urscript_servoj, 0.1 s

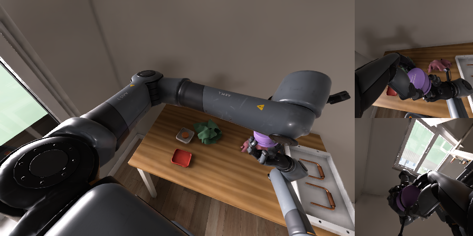R joints 23 15 -19 54 -36 108 -86, 511 -84 324, 0 36 93, -54 79 -30, 63, tips 16 8 124, 27 88 125, 6 88 124, -14 43 56. L joints 76 34 -64 117 56 -105 134, 512 -68 364, 1 -35 -94, -78 -59 21, 64, tips 17 -7 123, 27 -86 125, 6 -88 125, -16 -81 121. Torso joints 764. Camera 119 41 719, 59 35 -73, 52 -86 0
servoj([0.4093, 0.2571, -0.3395, 0.9375, -0.6292, 1.8860, -1.5004]) # right
rq_move(87) # right
set_thumb([0.016, 0.008, 0.124]) # right
set_index([0.027, 0.088, 0.125]) # right
set_middle([0.006, 0.088, 0.124]) # right
set_ring([-0.014, 0.043, 0.056]) # right
servoj([1.3253, 0.5910, -1.1116, 2.0439, 0.9860, -1.8301, 2.3454]) # left
rq_move(86) # left
set_thumb([0.017, -0.007, 0.123]) # left
set_index([0.027, -0.086, 0.125]) # left
set_middle([0.006, -0.088, 0.125]) # left
set_ring([-0.016, -0.081, 0.121]) # left
set_torso([0.764])

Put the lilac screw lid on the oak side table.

servoj([0.4082, 0.2574, -0.3397, 0.9368, -0.6298, 1.8876, -1.5029]) # right
rq_move(127) # right
set_thumb([0.019, 0.047, 0.116]) # right
set_index([0.026, 0.069, 0.124]) # right
set_middle([0.006, 0.068, 0.121]) # right
set_ring([-0.013, 0.043, 0.056]) # right
servoj([1.3565, 0.6115, -1.1171, 2.0460, 1.0283, -1.8243, 2.3499]) # left
rq_move(125) # left
set_thumb([0.020, -0.039, 0.119]) # left
set_index([0.025, -0.067, 0.123]) # left
set_middle([0.006, -0.076, 0.122]) # left
set_torso([0.765])
